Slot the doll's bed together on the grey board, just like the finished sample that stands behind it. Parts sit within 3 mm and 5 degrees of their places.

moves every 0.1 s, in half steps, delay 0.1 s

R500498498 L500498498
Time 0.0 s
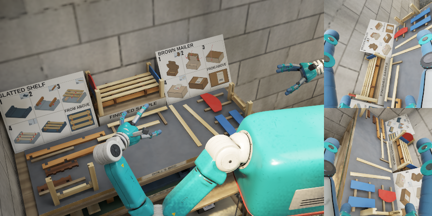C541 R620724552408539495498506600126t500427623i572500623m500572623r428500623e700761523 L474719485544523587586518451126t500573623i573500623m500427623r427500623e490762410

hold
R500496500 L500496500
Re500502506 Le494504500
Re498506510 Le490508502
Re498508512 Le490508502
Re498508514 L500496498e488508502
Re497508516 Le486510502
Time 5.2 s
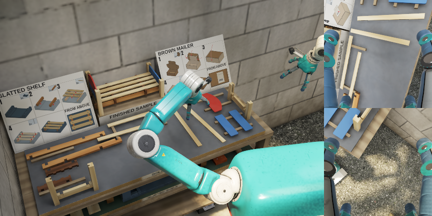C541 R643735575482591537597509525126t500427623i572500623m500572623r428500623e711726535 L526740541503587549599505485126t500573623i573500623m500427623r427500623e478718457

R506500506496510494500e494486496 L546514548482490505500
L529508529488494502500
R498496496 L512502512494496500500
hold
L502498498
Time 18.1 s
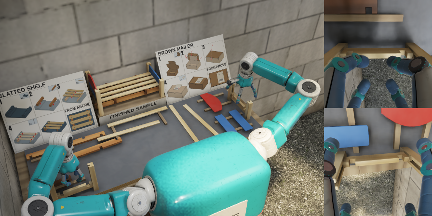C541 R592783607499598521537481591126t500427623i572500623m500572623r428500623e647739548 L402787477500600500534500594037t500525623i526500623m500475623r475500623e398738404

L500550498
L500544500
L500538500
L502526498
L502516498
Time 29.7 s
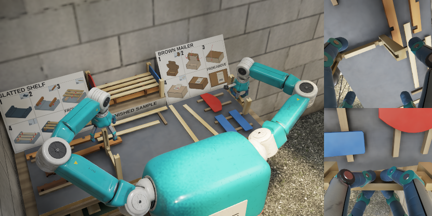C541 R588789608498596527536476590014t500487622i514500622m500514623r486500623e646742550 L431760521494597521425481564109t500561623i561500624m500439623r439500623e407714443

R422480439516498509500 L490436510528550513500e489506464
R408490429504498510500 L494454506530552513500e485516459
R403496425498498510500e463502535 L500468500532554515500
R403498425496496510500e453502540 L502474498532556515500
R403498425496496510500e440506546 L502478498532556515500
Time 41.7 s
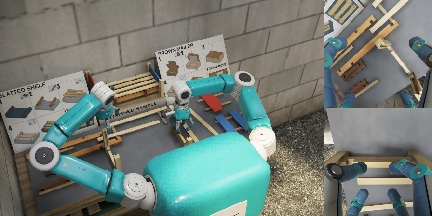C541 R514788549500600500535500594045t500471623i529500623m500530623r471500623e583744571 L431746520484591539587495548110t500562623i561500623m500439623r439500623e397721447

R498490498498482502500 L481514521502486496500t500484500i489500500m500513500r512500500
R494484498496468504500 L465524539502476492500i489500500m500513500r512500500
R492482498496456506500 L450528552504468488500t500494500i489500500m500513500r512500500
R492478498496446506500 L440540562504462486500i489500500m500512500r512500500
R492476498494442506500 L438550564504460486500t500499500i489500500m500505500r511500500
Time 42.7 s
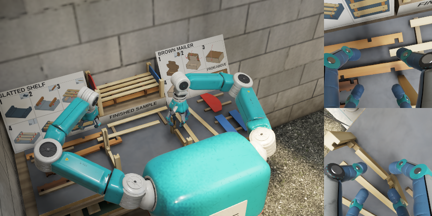C541 R510779549495599490452507588045t500471623i529500623m500530623r471500623e580746571 L407774544481592534550479584068t500542623i539500623m500461623r462500623e395732458

R490474496498438512500e496478496 L475580525502484494500t500487498i487500497m500513497r512500497
R492472498500440514500 L483558519502488496500t500500501i507500501m500493501r492500501
R492476498500440514500 L488538512502492498500t500502501m500493502
R490476496499440516500 L496516506502496498500m500491502
R490474496501438518500 L500502500
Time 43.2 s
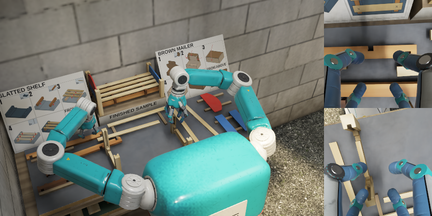C541 R507773548492599485415501552045t500471623i529500623m500530623r471500623e579743571 L401791550481593533539476589057t500536623i534500623m500466622r466500622e394740463

R492474496501440518500e498502500 L502496498
R492474498501440516500e502486498
R490474498501440516500e496482496
R490476496503440518500e492496498
R490476496505440520500e492508500
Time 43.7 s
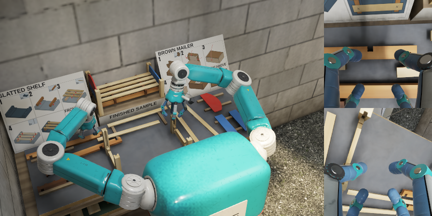C541 R504767547486597479402484492045t500471623i529500623m500530623r471500623e578742570 L401792550482593533538475589063t500539623i538500623m500462623r462500623e394741463

R490472496507442520500e494504500
R492476496509442520500
R492476496511442522500
R492478498511442522500e506488498
R490474496511444522500e502478496
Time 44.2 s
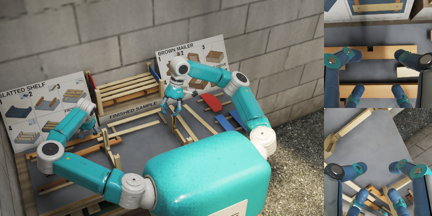C541 R501760547479595478425470441045t500471623i529500623m500530623r471500623e576743570 L401791550482592533538475589064t500539623i538500623m500462623r462500623e394740463

R490472496511444522500
R490472496511442522500
R492476498513444522500
R492476496515444523500
R490474494519444521500
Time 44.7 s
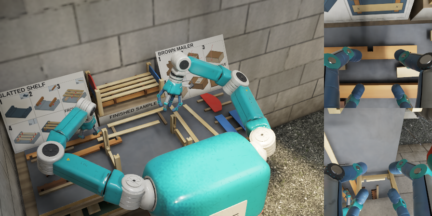C541 R498754546472593476473468409045t500471623i529500623m500530623r471500623e575742569 L401791550482592533538475589064t500539623i538500623m500462623r462500623e394741463

R490474496521446521500
R492474496521446523500
R492476496521446523500e494494498
R490476496523446521500e500492498
R490474496523446521500e504478496
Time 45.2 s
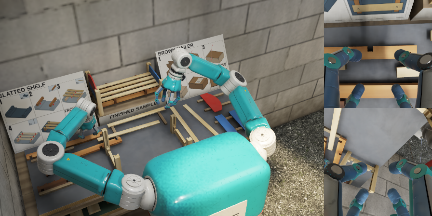C541 R495748546466591478528488405045t500471623i529500623m500530623r471500623e572741569 L401791550482593533538475589064t500539623i538500623m500462623r462500623e394741463

R492476496519450521500e508484498
R494480498517456519500
R496484496514468514500
R496488496508480508500
R498492498504490504500
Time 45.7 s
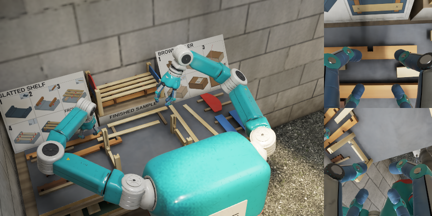C541 R493743545460589478562509422045t500471623i529500623m500530623r471500623e572738568 L401791550482592533538475589064t500539623i538500623m500462623r462500623e394741463

hold
hold
L494504502494500498500
L486514508484498493500
L477530515474498487500
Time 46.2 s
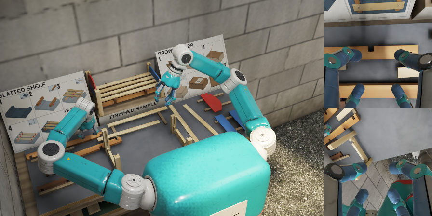C541 R493742545460589478564511424045t500471623i529500623m500530623r471500623e572738568 L400792551483594530537478590064t500539623i538500623m500462623r462500623e394741464

L471540521467498481500
L471548521467496481500
L477550517472498485500
L486546510482498489500
L492538504490498496500
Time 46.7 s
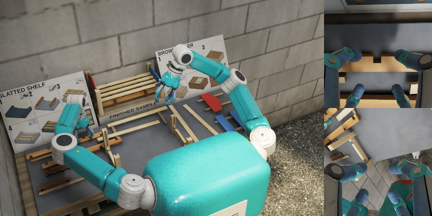C541 R493743545460589478564511424045t500471623i529500623m500530623r471500623e572738568 L394805555499600504533497594064t500539623i538500623m500462623r462500623e401748481

L496526500
L500514500500500500500
L502506500
hold
L500498498
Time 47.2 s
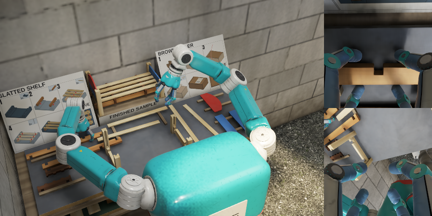C541 R493742545460589478564511424045t500471623i529500623m500530623r471500623e572738568 L393811556501600501533499594064t500539623i538500623m500462623r462500623e403753484

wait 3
L502498496t500495500i495500500m500505500r505500500
L504500494
L502498494t500495500m500505500
Lt500495500i495500500m500505500r504500500
L500496498t500495500i495500500m500505500r504500500
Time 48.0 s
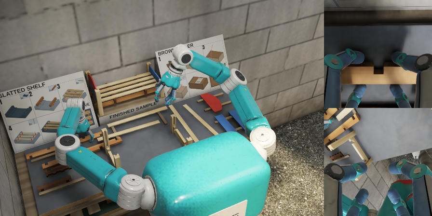C541 R493742545460589478564511424045t500471623i529500623m500530623r471500623e572738568 L394812555500600501533499594055t500534623i534500623m500466623r466500623e403753484

Lt500495500i495500500m500505500r504500500
Lt500495500i495500500m500505500r504500500
Lt500495500i495500500m500505500r504500500
Lt500499500i499500500m500500499r504500500
Lt500493498i491500497m500510497r509500498
Lt500486494i481500492m500520492r518500493
Lt500480491i474500487m500528487r525500488
Lm500526488
Lt500483492i476500489
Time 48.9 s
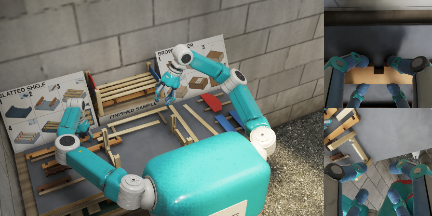C541 R493742545460589478564511424045t500471623i529500623m500530623r471500623e572738568 L394812555500600501533499595039t500526623i526500622m500473622r473500622e403753483

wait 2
R496508496t500502499i497500499m500496499r502500499 L500486498
R492520492t500508498i489500497m500488496r511500497 L502472498
R486534490t500503499i496500499m500495498r503500499 L504450496506502504500
R484540489t500508498i489500497m500488496r511500497 L506428494514504508500
R484534489t500497501i504500502m500505502r497500502 L510404492524506513500
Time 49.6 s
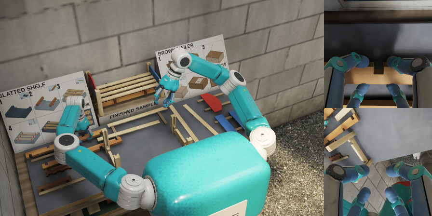C541 R492746544460589478564511424035t500475622i524500622m500523622r475500622e571741568 L394808555500600501533499594039t500525623i526500622m500473622r473500622e402750482

R490526492 L516392489529508517500
R496512494 L525392483534514515500
L537404475534522509500
R500498498 L547426466528534499500
L557444460522544489500
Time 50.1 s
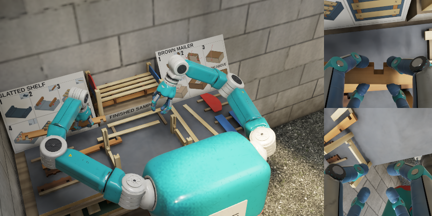C541 R489753543460589478564511424040t500473623i526500623m500526623r474500623e570745569 L399780552489595530545478586039t500525623i526500622m500473622r473500622e396738465

L568460454517552481500e484494435
L574468450515556476500
L576470449513558474500
L574472450511560474500
L574474450513560474500
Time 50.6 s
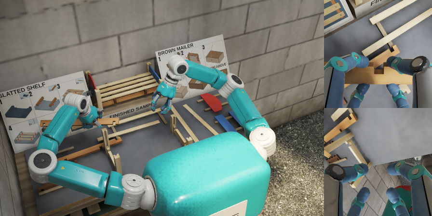C541 R489753543460589478564511424040t500473623i526500623m500527623r474500623e570745569 L416770542517588544571458556039t500525623i526500622m500473622r473500622e391737449

L576474453513560474500
L576478457515558476500
L577486461519558477500
L577494467523556477500e496522504
L577502471527554477500
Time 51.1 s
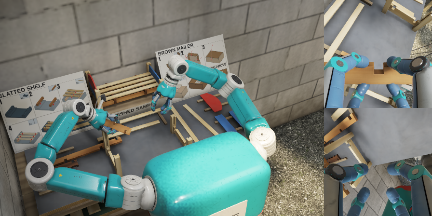C541 R489753543460589478564511424040t500473623i526500623m500527623r474500623e570745569 L440763529561572532577436500039t500525623i526500622m500473622r473500622e390741444

L581510473531554477500
L581514477533554477500
L579514479533552477500
L579512479533550477500
L575510479531548479500
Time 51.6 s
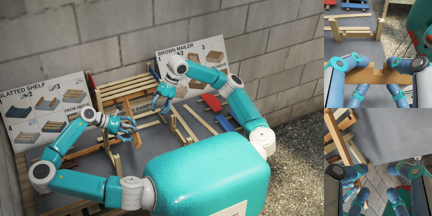C541 R489753543460589478564511424040t500473623i526500623m500527623r474500623e570745569 L462766522585551512549431447039t500525623i526500622m500473622r473500622e389753451

L565510482527542483500e514546553
L546508488520530489500
L530504491514520492500
L516500495
L506498496502502498500
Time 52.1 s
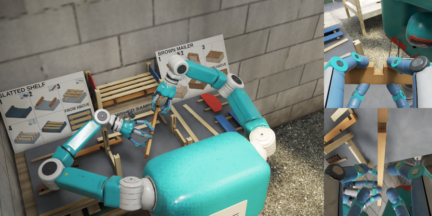C541 R489753543460589478564511424040t500473623i526500623m500527623r474500623e570745569 L477769518592539492519440422039t500525623i526500622m500473622r473500622e392764463

hold
hold
R500508490500502500500
R501520482502504500500
R497534478
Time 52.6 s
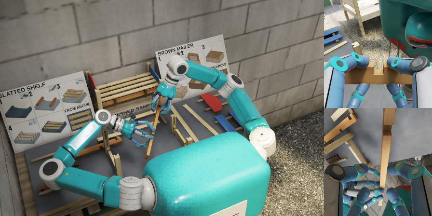C541 R488754542459589478564511424040t500473623i526500623m500527623r474500623e570746569 L478769518592538491516441421039t500525623i526500622m500473622r473500622e392765464

R493542476500502498500
R487542480500502498500
R484538485500502500500
R488528490e496514500
R494516494e500502500
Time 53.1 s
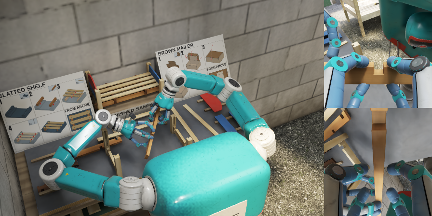C541 R486765537460589480562511422041t500473623i526500623m500527623r474500623e568751569 L478769518592538491516441421039t500525623i526500622m500473622r473500622e392765464

R498506496
L500498498i477499489r523499489
Li477499489r523499489
Li477499489r523499489
R500496498t500503500i495500500m500496500r504500500 Li477499489r523499489
